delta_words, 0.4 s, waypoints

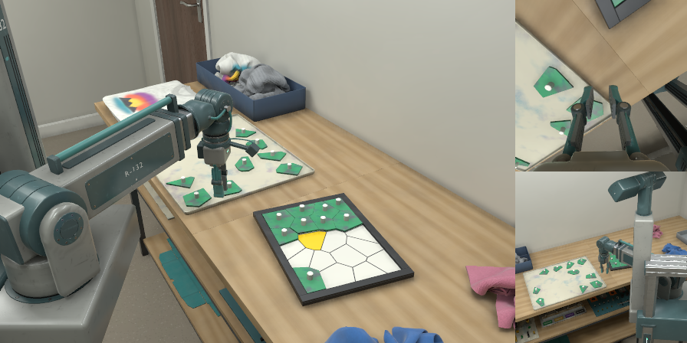R -117 674 1085, 0 100 -1, -20 -1 -98, 24. Base. Camera 743, -2 50 87, 100 3 0

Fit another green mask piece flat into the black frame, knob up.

R left 68 down 12 away 50 cw 28 open 4 B500500500
